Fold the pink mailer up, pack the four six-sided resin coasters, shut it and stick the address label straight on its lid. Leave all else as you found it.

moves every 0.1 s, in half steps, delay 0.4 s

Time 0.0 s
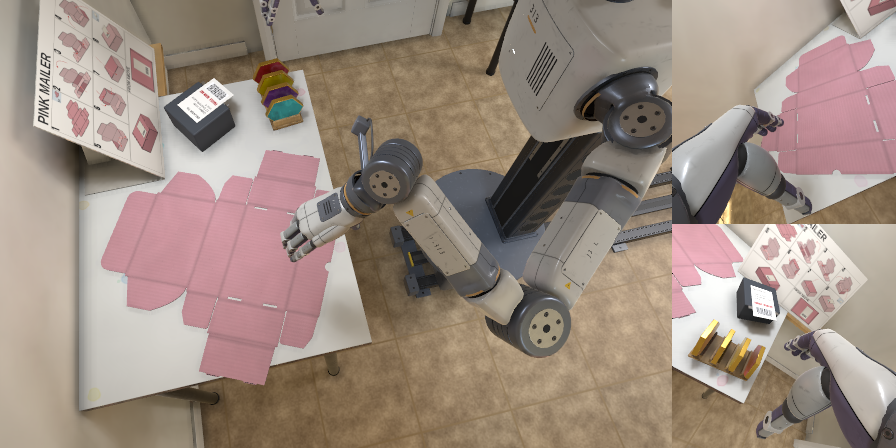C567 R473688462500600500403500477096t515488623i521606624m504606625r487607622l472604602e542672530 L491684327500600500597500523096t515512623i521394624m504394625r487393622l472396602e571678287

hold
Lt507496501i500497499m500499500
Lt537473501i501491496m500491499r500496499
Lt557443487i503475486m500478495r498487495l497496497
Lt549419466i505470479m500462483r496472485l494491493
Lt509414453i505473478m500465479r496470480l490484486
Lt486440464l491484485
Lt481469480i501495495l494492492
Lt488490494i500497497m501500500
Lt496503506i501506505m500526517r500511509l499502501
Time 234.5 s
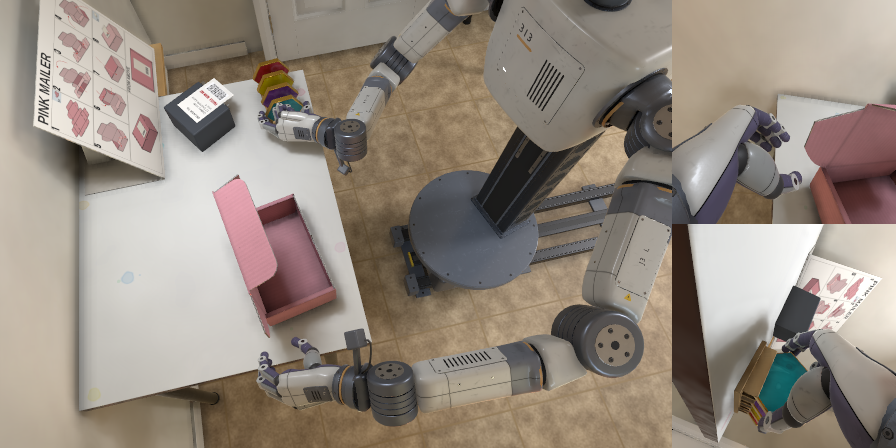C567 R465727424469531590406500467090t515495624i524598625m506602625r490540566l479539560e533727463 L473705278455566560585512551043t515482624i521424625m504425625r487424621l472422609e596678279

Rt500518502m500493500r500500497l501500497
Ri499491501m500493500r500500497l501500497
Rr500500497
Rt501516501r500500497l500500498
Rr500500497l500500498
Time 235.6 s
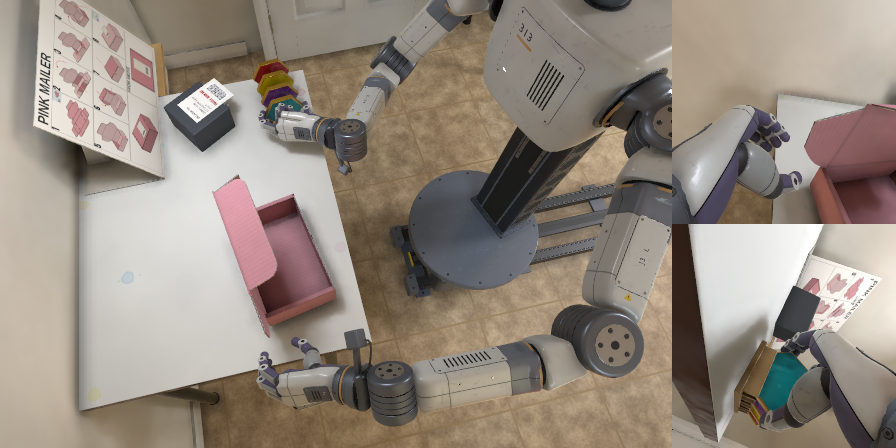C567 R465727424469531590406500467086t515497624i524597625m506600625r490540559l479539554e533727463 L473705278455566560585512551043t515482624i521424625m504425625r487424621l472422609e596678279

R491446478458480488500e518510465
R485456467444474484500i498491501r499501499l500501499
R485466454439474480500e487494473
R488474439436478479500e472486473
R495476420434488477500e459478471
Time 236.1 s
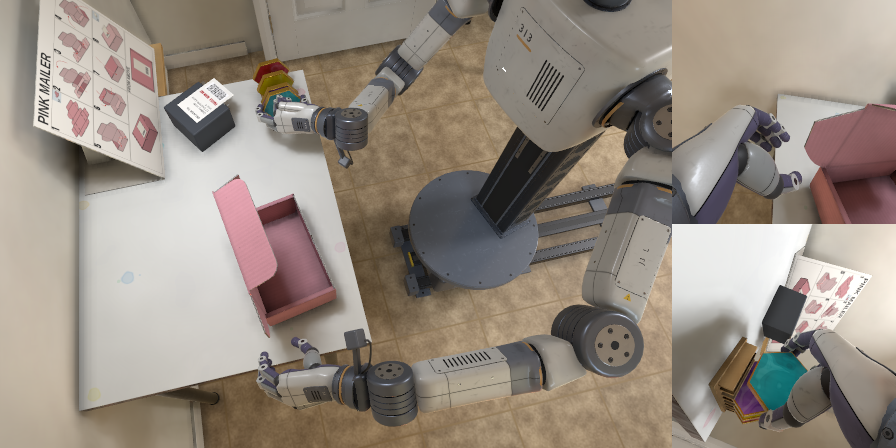C567 R464718422466539586407499464086t515497624i524597625m506600625r490541557l478541552e537730456 L473705278455566560585512551043t515482624i521424625m504425625r487424621l472422609e596678279

R502480403433500476500e451472466
R510482387438514476500e447466460
R517488379444526478500e450464451
R520492374452536482500e457462445
R522500373457542485500e480468426
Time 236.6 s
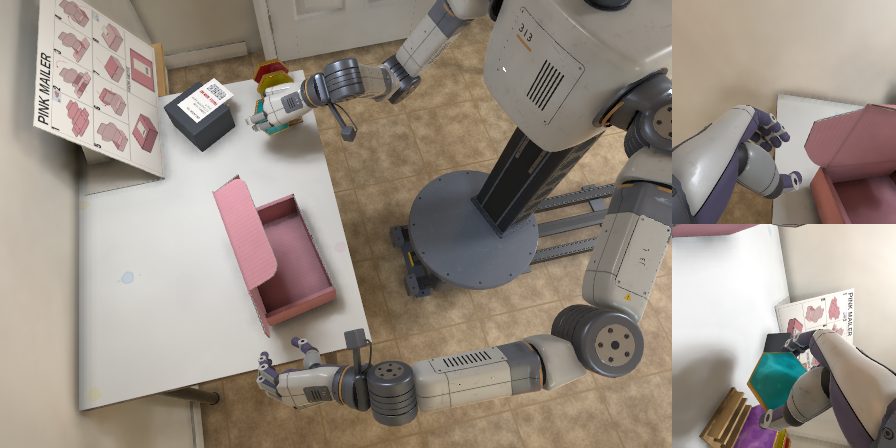C567 R461711410462578550414491449087t515497624i524597625m506600625r490542556l478542551e533728449 L473705278455566560585512551043t515482624i521424625m504425625r487424621l472422609e596678279

R519504370458544486500e510476402
R514508369460542486500e524480400
R505512372462536487500e502468423
R495516373462526485500e476456451
R490516385466518486500e463452470
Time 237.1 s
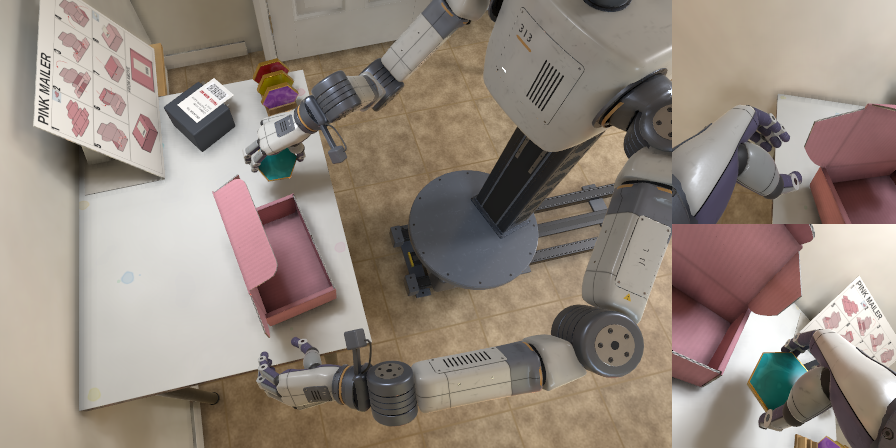C567 R465709375484598507403486478086t515497624i524597625m506600625r490542556l478542551e522718435 L473705278455566560585512551043t515482624i521424625m504425625r487424621l472422609e596678279

R492510410474510490500e467456481
R495504441481504494500e476468491
R498500473
hold
Rt499516501m502493500r500501500
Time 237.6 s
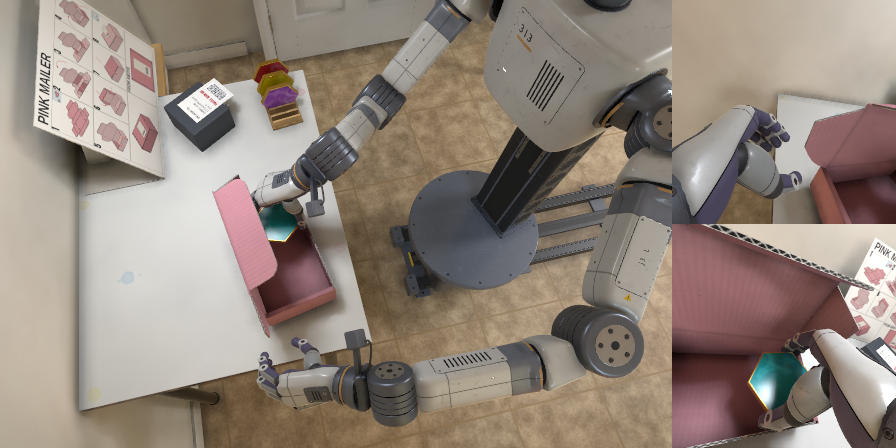C567 R466712341495597477401497509086t515497624i524597625m506600625r490542556l478542551e520709417 L473705278455566560585512551043t515482624i521424625m504425625r487424621l472422609e596678279

hold
R500504500
R500532500501500502500
R499564498501500504500t502516502
R499584498501500504500
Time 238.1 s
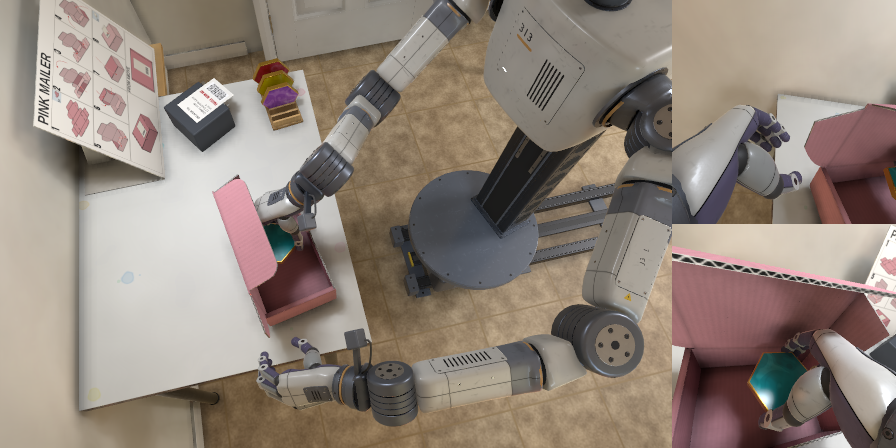C567 R465713333497595469401500511086t515497624i524597625m506600625r490542556l478542551e517705415 L473705278455566560585512551043t515482624i521424625m504425625r487424621l472422609e596678279

R499586498501502504500
R500568500
R502546499
R500522500
hold
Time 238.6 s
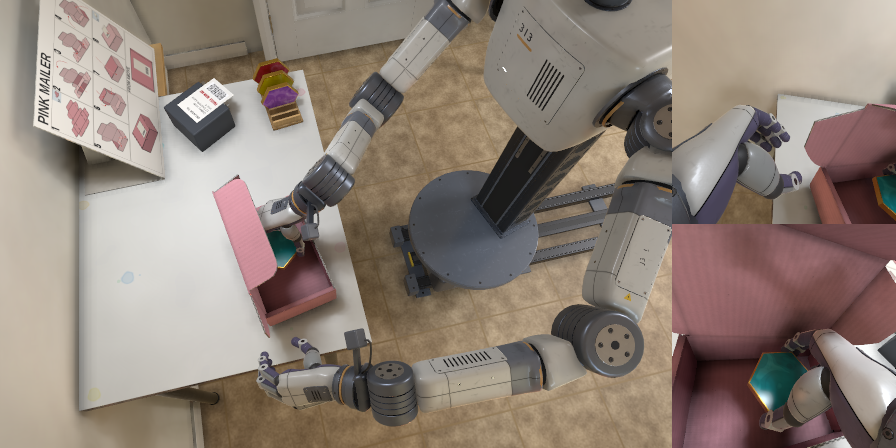C567 R465724333495595470401498511087t514497624i524597625m507600625r490543556l478542551e520709417 L473705278455566560585512551043t515482624i521424625m504425625r487424621l472422609e596678279

hold
Rt501513501i499493501m500494500 L492500520
R500502500t500505501i499497501m500498501 L483500539
Rt500499500i500501500m500501500 L482500548
R501504502t500497500i500503500m500503500 L491500543
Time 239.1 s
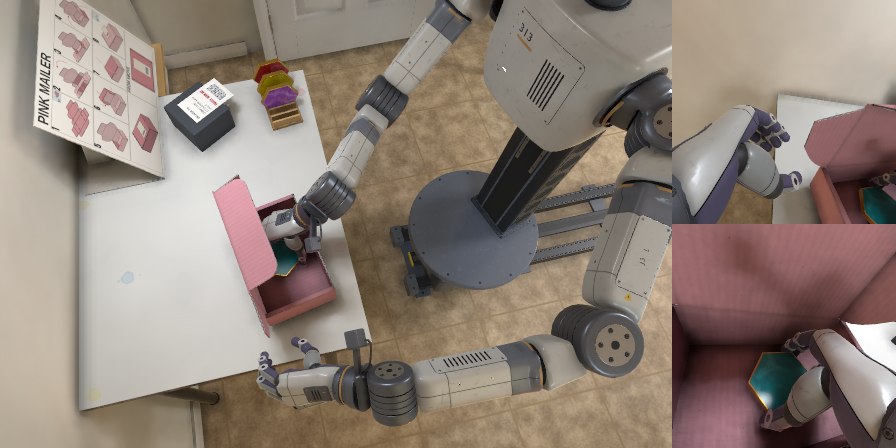C567 R465734332494595470401497512087t515497625i524597625m507600625r490543556l478542551e522713419 L473705278455566560585512551043t515482624i521424625m504425625r487424621l472422609e596678279

R498516501504500494500t500496500i500505500m500505500 L517502534
R497528499505500490500e494492494 L545504528500498500500
R497530499505500490500m500505500 L561510531
R498530501m499506501 L557518540502496499500
L539520555501490497500
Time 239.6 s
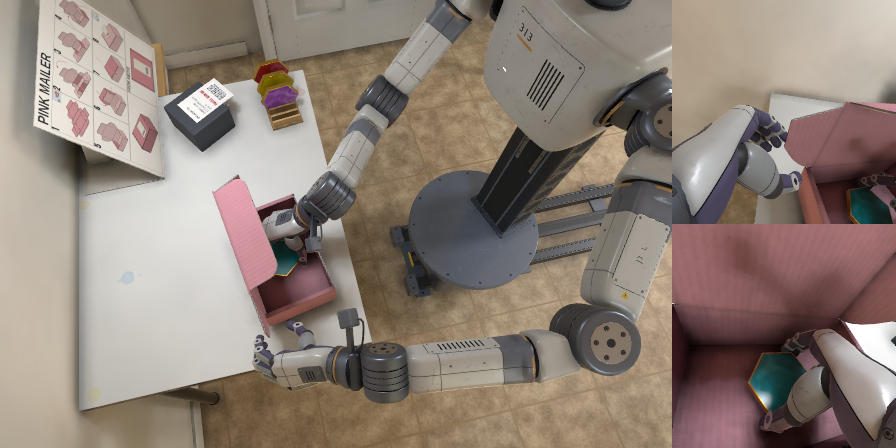C567 R465734332493595470401497512091t515494624i524599625m507601625r490543556l478542551e523713419 L470704287455566560585512551043t515482624i521424625m504425625r487424621l472422609e595677279

Rm499506502 L520516567501486497500i500505500
Rm498507502 L499508574501482497500i500506499
Rm498508502 L481502569500478500500i500507499
L466496557500478500500i500506499
Rm498508501 L459496543502480499500i500505500
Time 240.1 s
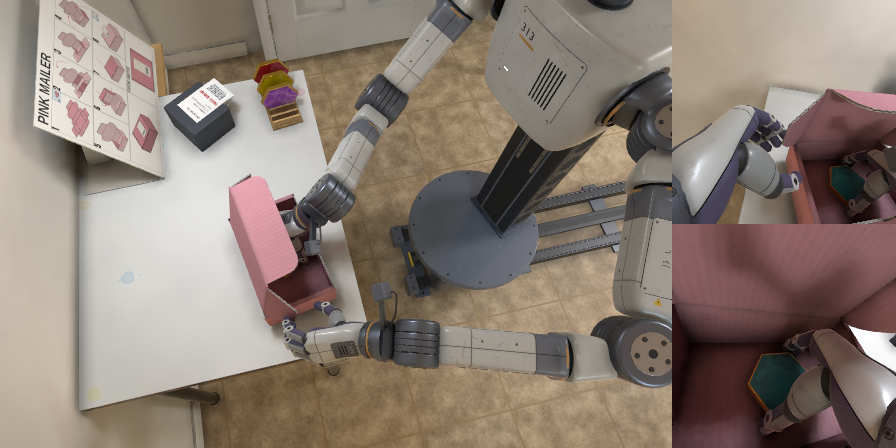C567 R465735332494596473401498513096t515491624i524603625m507602624r490543556l478542551e522711418 L483706296452566558583512555045t515482624i521420626m504424625r487424621l472422609e608676274

Rm498509501 L479498507502490499500
L505502465500502500500i501500500
L522504426500510500500
Rm497507500 L521504409499516498500i500497500
Rm497506500 L503500413501516497500i500497500e519440475
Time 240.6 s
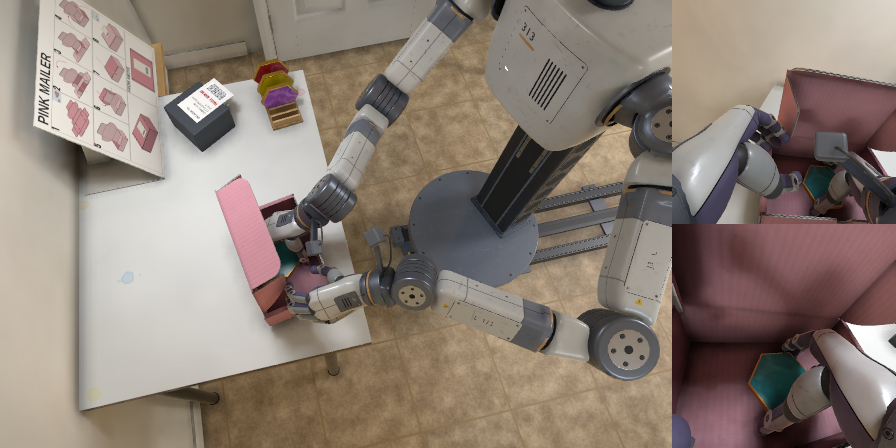C567 R466734332494596473401497513096t515491624i524603625m507604625r490543556l478542551e522711418 L480706312443566549572512568041t515482624i521427625m504424625r487424621l472422609e604686279

L483496428502512499500e495448485
Rm497501501 L479498456500508500500
Rm496500501 L487500481
hold
Rm496499501
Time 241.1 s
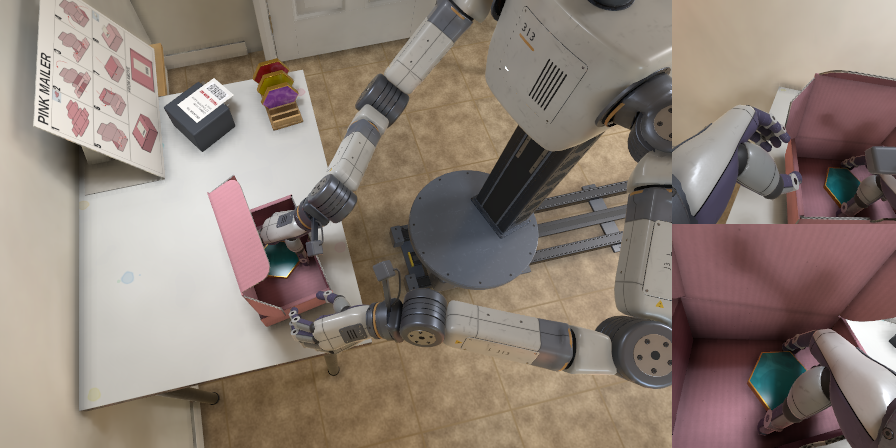C567 R466735332494596473401497512096t515491624i524603625m508610625r490543556l478542551e522711418 L484705297447566553577512562042t515482624i521426625m504424625r487424621l472422609e610677274

Rm496498501
Rm496497501
Rm496496502
Rt501501500m496496502 L493506498
Rm496495502 L491508497
hold
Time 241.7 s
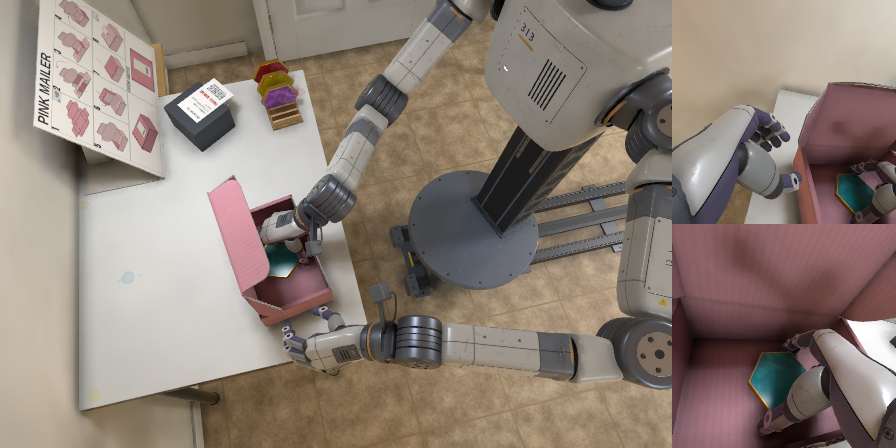C567 R465735332494596473401497512096t515491624i524603625m507610624r490543556l478542551e522711418 L482704291449566555579512560043t515482624i521425625m504424625r487424621l472422609e608673274

Rt500502501m496494503
Rm496493503
hold
Rt500502500m495492502
R499518503499500492500t500498499i500504499m495493502r500500503l501498504 L501504483498502501500t500506500i500494500m500494500r500494500l500494500
R501500504497500497500t500497499m495493503r500499504l500499503 L510502459495506504500
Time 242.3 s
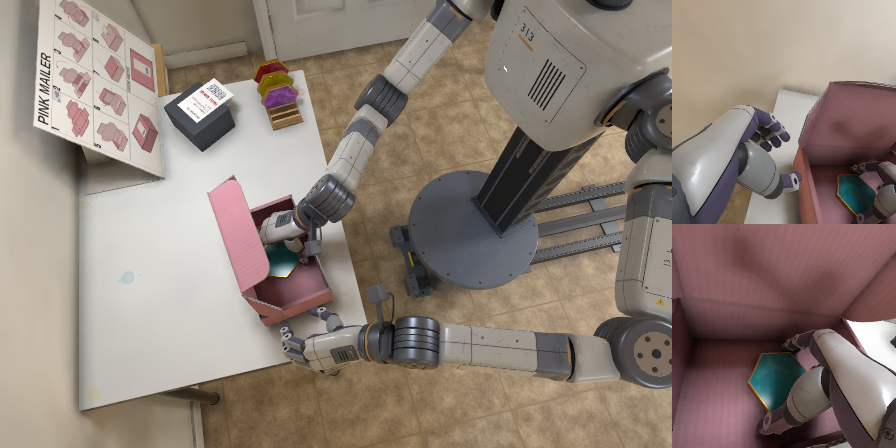C567 R465735332494596473401497512096t515490624i524603625m507609624r490543556l478542551e521711418 L481705291449566555579512560043t515482624i521425625m504424625r487424621l472422609e607673274

R501480504496500499500t500497499m495493503r500498507l501498506 L507494449488514508500m500495500
R501458502i499500500l500499503 L491482467477526514500
R500440500m501500499r500500503l500500503 L475472487468536519500e464540520
R502424499i500499500m504504498r500500502l500500502 L457466503461544521500e439548532
R499412503r500500502 L443462512455550523500e416528538
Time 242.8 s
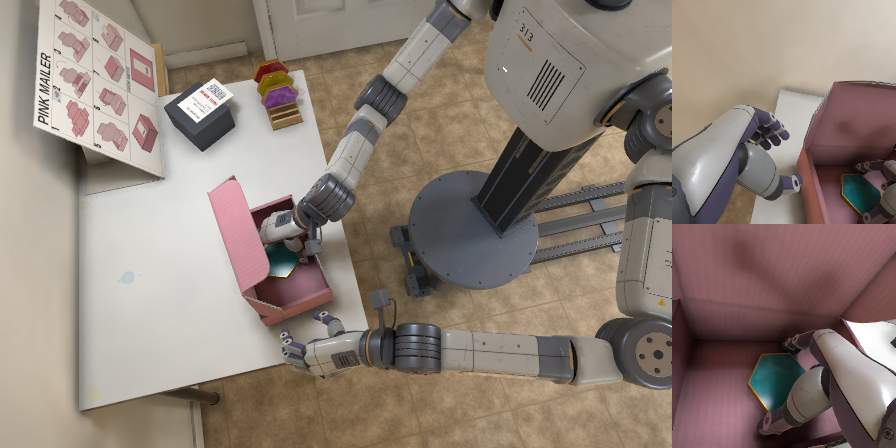C567 R465734332493596472401496511096t515490623i524606624m505607625r490542559l478541553e521712419 L482705288449566555580514558051t515486624i521420625m504420625r487419621l472417609e609673273

R503412528513492502500m502503499 L431454520450554527500e392502544
R507428565531482505500r500499501l501500501 L428450524450556529500e380478552
R508460601539468508500e452488566 L434454524457546524500
R505488620537458509500e442494613 L443458519466536519500
R500508630533452512500e452500642 L465476509480520511500
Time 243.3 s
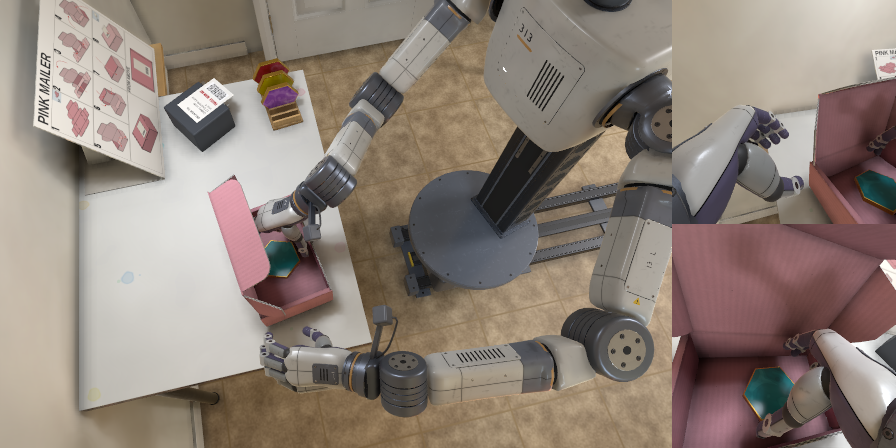C567 R465721333494595471401497512096t515488623i524605624m505604626r490541564l478540558e518707416 L476699284454572552589536528054t515488624i521419625m504418625r487418621l472416609e598680279

R497518632532450513500e469504649 L486490502
R496524630533450517500e484502652 L499502496498500501500
R495524628534456520500
R495526628542466526500
R495528628550476530500
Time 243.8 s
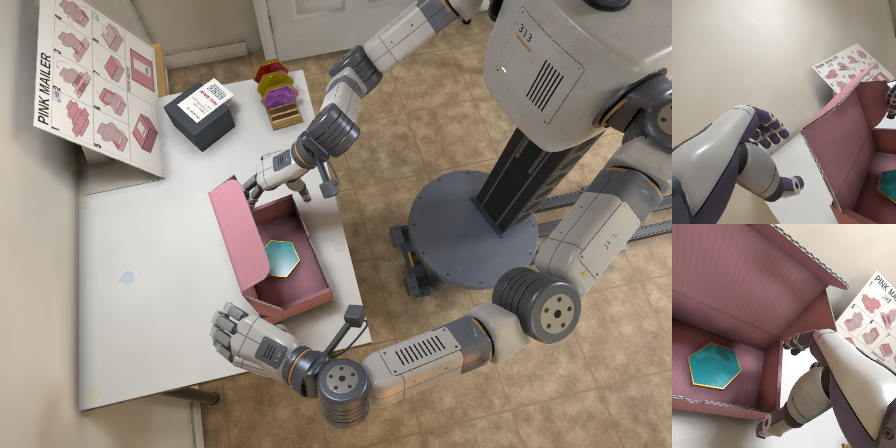C567 R467709358490599496402490481096t515488623i524606624m506606625r490540566l479540559e507704436 L460688289458580543579555475054t515488624i521419625m504418625r487418621l472416609e572671292

R497528613554492531500
R497528602560508529500
R500524584561522526500
R500520570562530524500e500512473
R498518551557532519500e538568450
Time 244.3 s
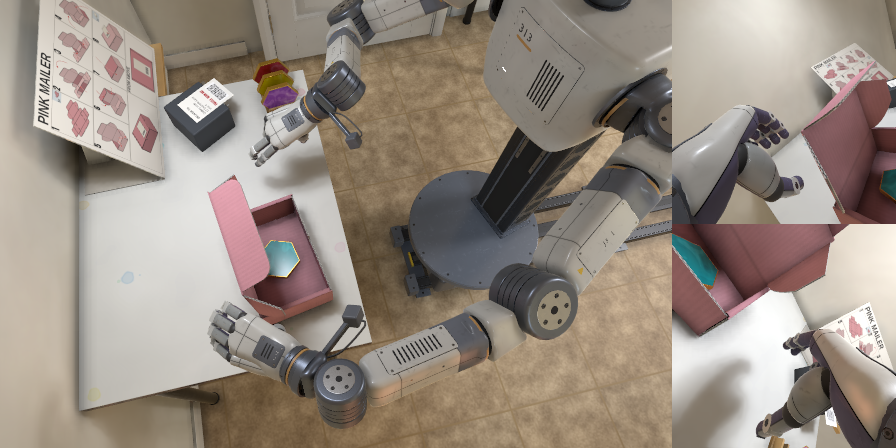C567 R465715392468592524418485445096t515488623i524606624m506606625r490540566l479540559e506702472 L459688289457580542579555474054t515488624i521419625m504418625r487418621l472416609e572671292

R498522545551532515500e579610440 L500500500
R500528546544530511500e588602453
R495530550532520508500e565560485
R490528541520510504500e539528508
R493518523e518512509
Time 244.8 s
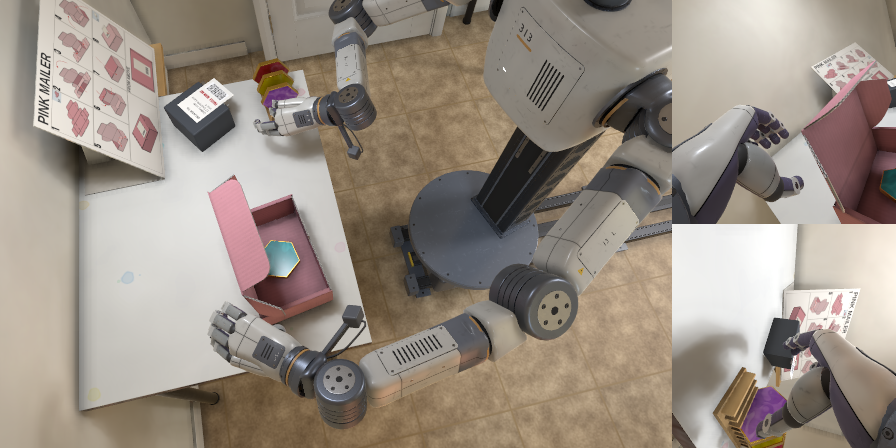C567 R464719415460558571412495454096t515488623i524606624m506606625r490540566l479540559e509705474 L459688289458580542579555474054t515488624i521419625m504418625r487418621l472416609e572671292

hold
hold
hold
hold
hold
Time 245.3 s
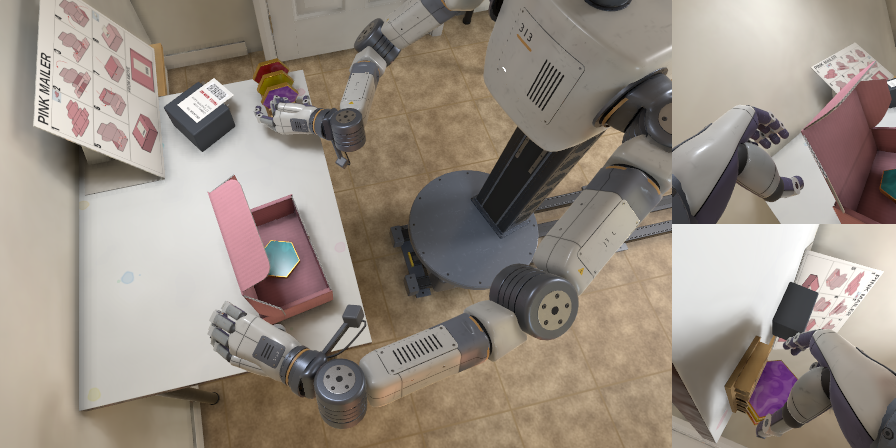C567 R464724426469536588406500467096t515488623i524606624m506606625r490540566l479540559e523719469 L460688289457580542579555474054t515488624i521419625m504418625r487418621l472416609e572671292

hold
L504496501
hold
hold
hold
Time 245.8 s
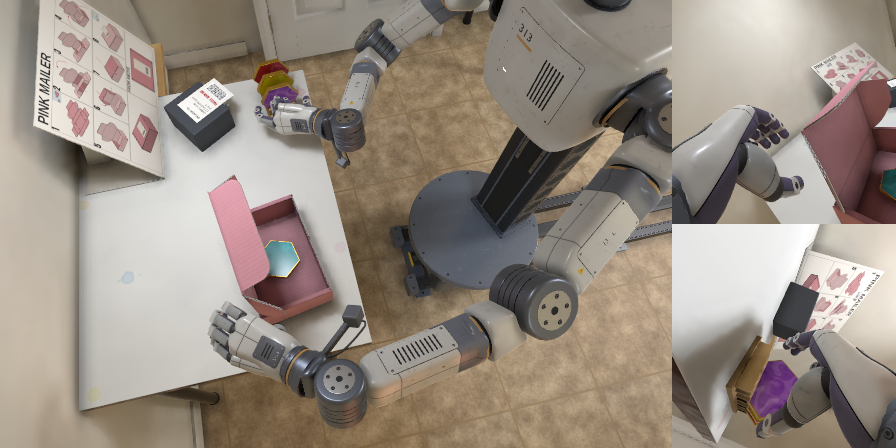C567 R464725426469536588406500467096t515488623i524606624m506606625r490540566l479540559e523720469 L460688289457580542579555474054t515488624i521419625m504418625r487418621l472416609e572671292

hold
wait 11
R495508516e514508510
R491514530e530514520
R489512537e534516520
R489504531e528514514
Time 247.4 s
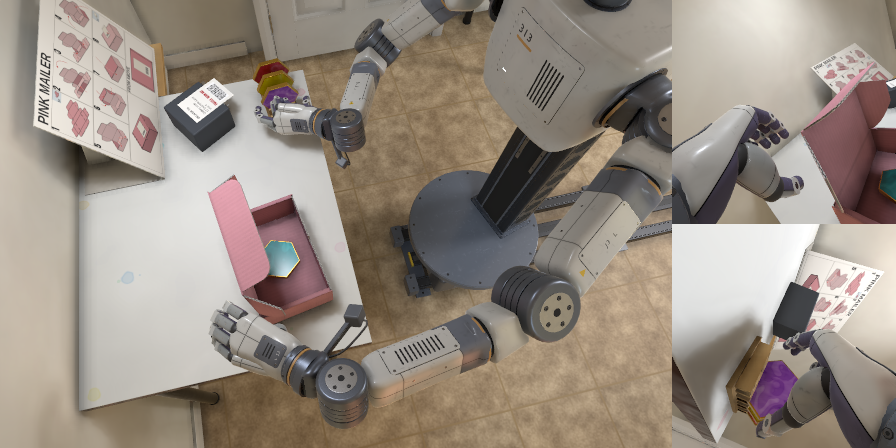C567 R464725426469536588406500467096t515488623i524606624m506606625r490540566l479540559e523720469 L460687289457580542579555474054t515488624i521419625m504418625r487418621l472416609e572671292

R494502519e518510509
hold
hold
hold
hold
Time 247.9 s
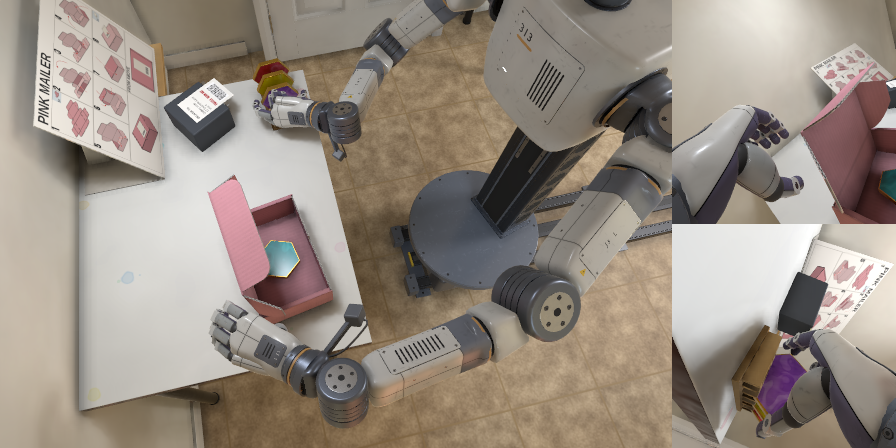C567 R462727433469536588406500467096t515488623i524606624m506606625r490540566l479540559e529722473 L460687289457580542579555474054t515488624i521419625m504418625r487418621l472416609e572671292

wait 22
Rt500502501i500499501m500499500
Rt500511501i500490501m500495500
Rt500510501i500491501
Ri500494500m500495500
Rt499498500i500501500m500495500
Rt500506501i499496501m500498500
Rt500513501i499493501m500497500r500501499l500500499
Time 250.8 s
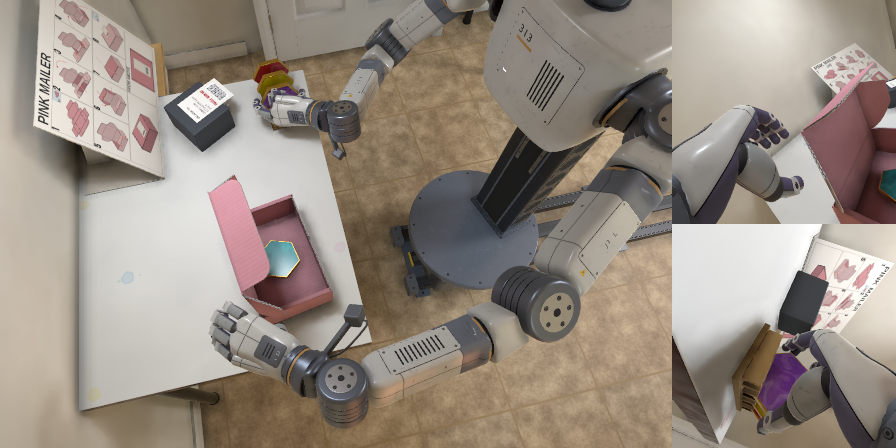C567 R462727434469536588406500467092t515494624i524599625m506603625r490540566l479540559e530723473 L460687289457580542579555474054t515488624i521419625m504418625r487418621l472416609e572671292

Rt500520501i499491501m500495500r500500497l500500497
Rt500519501i499491501m500493501
Rt500516501i499490501m500492501r500500497
Rt500516501i499489501m501490501r500500497l501501498
Rl501501498
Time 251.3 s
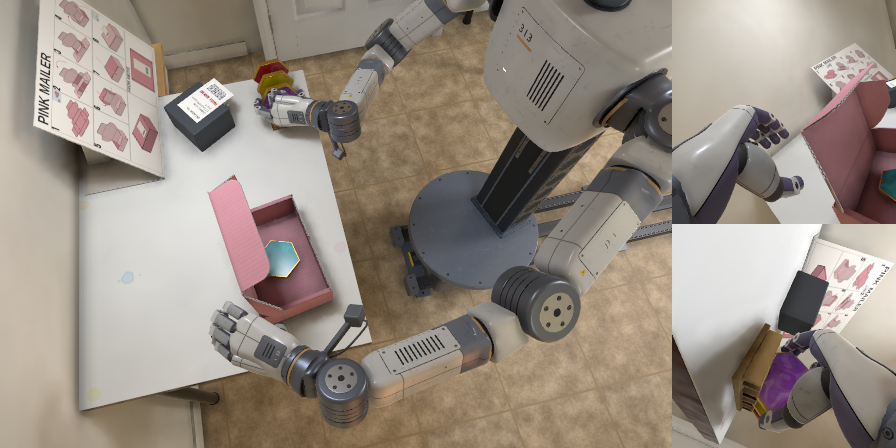C567 R462727434469536588406500467087t515497624i524598625m506601625r490540565l479540558e530723473 L460687289457580542579555474054t515488624i521419625m504418625r487418621l472416609e572671292

Rr500500497l501501498
Rm500491500l500500498
Rr500501497l500500498
R501482497e505506490
R501458496t501517501l500501498e513514475
R500442487489496497500e517520463
R494440477470488491500r500501499e511514463
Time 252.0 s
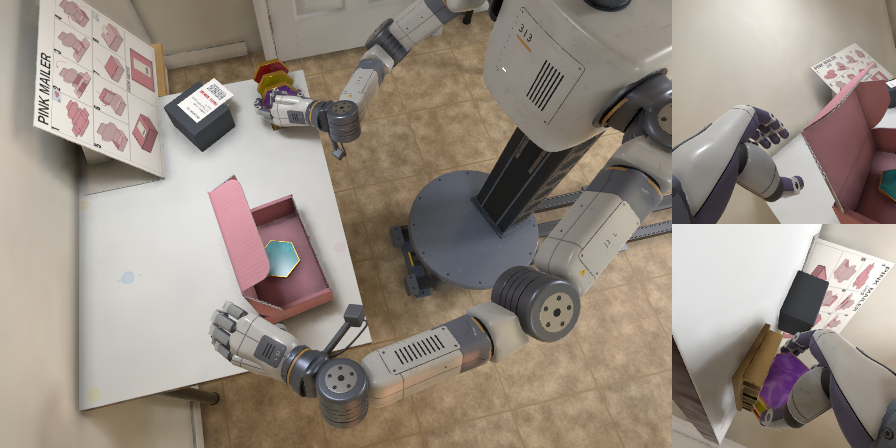C567 R462727434469536588406500467083t515499624i524596625m506600625r490540560l479541554e530723473 L460687289458580542579555474054t515488624i521419625m504418625r487418621l472416609e572671292

R491448459451478486500
R487458441441474481500
R492470423436476479500r499501499
R497474406434480477500 L500500500
R505478391436490477500e488494418
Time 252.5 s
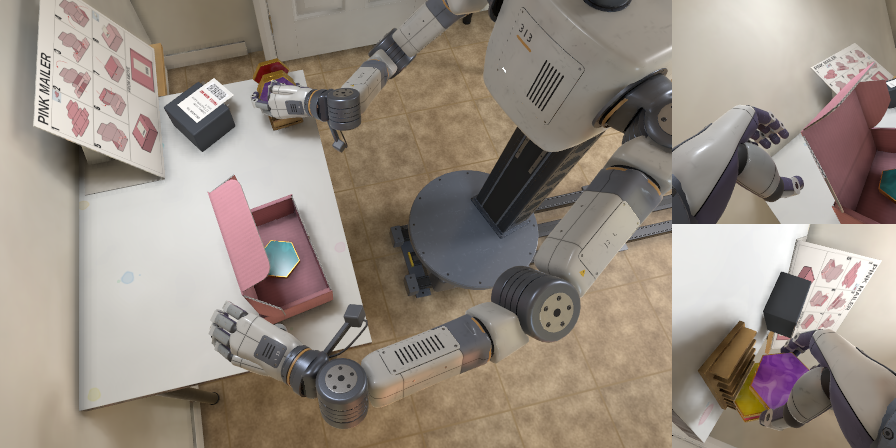C567 R461717431467545583407499463083t516499624i524595625m506599625r490541557l478541551e532726467 L460687289457580542579555474054t515488624i521419625m504418625r487418621l472416609e572671292

R511480379438502476500e471480430
R518484374444514478500e459470446
R521488371449524479500e455466454
R524494372454532481500e460466454
R524498372457538485500e467464450
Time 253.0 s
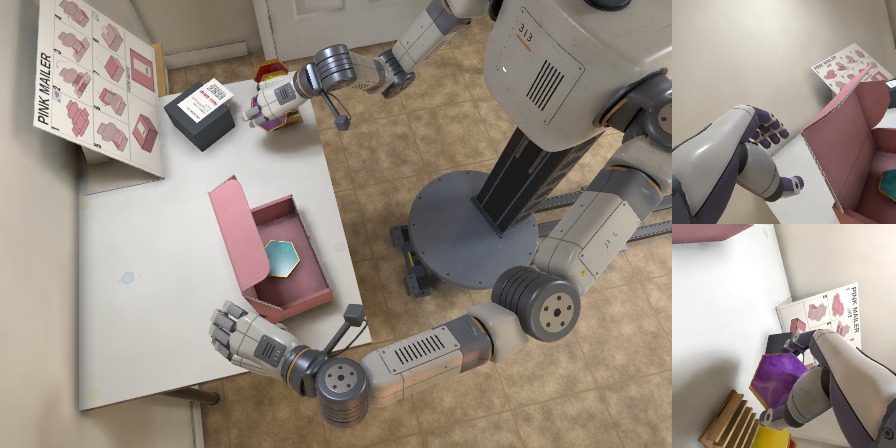C567 R459711408468587538414490450083t516499624i524595625m506599625r490542556l478542551e530726451 L460687289457580542579555474054t515488624i521419625m504418625r487418621l472416609e573671292

R519504370458542486500e470462447
R512510370460546486500e471458442
R503516373462540485500e471454444
R492518372462534485500e483456440
R488516386465524488500e502468441
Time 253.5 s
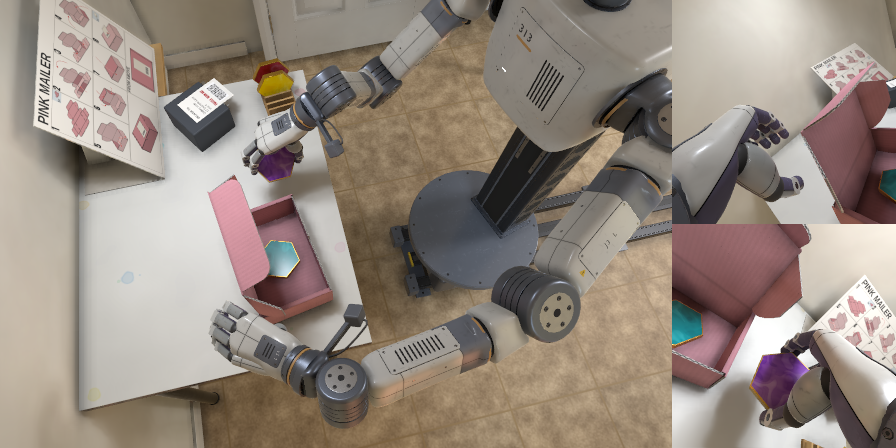C567 R465709374487599501404487476083t516499624i524595625m506599625r490542556l478542551e520718437 L460687289458580542579555474054t515488624i521419625m504418625r487418621l472416609e573671292

R490510413474512492500
R495504445484504497500
R497500478
R499498496
hold
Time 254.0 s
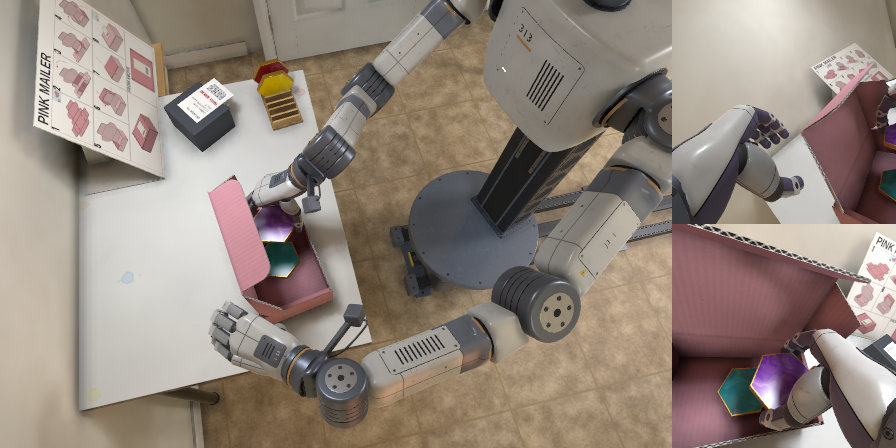C567 R465712343494596473400496509083t516499624i524595625m506599625r490542556l478542551e515707422 L460687289458580542579555474054t515488624i521419625m504418625r487418621l472416609e573671292

hold
R501534497500504500500
R501566496501510502500
R501584496501512504500
R501576496501510504500
